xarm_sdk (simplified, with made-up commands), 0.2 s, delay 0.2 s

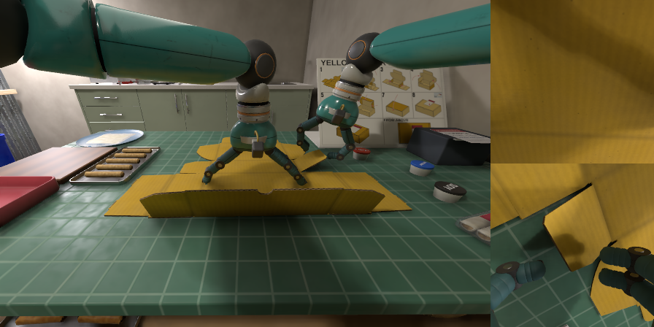R 650 -189 27, 9 23 -97, 34 91 25, 48, tips 0 -33 130, 12 32 131, -12 32 131. L 549 -17 -4, 5 -1 -100, 0 100 -1, 126, tips 0 102 125, 12 -103 128, -12 -103 128. Base. Head 0 26. Camera 193 0 218, 90 0 -43, 0 -100 0
right.set_servo_cartesian([650.1, -189.4, 27.2, 165.5, 0.4, 159.5])
right.set_gripper_position(326)
right.move_thumb(0.0, -33.2, 130.0)
right.move_index(11.5, 32.4, 130.5)
right.move_middle(-11.5, 32.2, 130.7)
left.set_servo_cartesian([549.0, -17.4, -3.8, -179.3, 3.0, -179.8])
left.set_gripper_position(850)
left.move_thumb(0.0, 102.1, 125.3)
left.move_index(11.5, -103.0, 127.9)
left.move_middle(-11.5, -102.6, 128.3)
base.move(0.0, 0.0, 0.0)
head.move(0.0, 25.7)

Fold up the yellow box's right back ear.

right.set_servo_cartesian([651.1, -160.1, 16.9, 165.4, 0.4, 160.5])
right.set_gripper_position(325)
right.move_thumb(0.0, -33.6, 130.3)
right.move_index(11.5, 32.6, 130.4)
right.move_middle(-11.5, 32.4, 130.5)
left.set_servo_cartesian([544.7, -15.7, -23.7, -179.5, 2.3, -180.5])
left.move_thumb(0.0, 92.0, 133.0)
left.move_index(11.5, -95.0, 133.9)
left.move_middle(-11.5, -101.8, 128.1)
base.move(0.0, 0.1, 0.0)
head.move(0.1, 25.7)
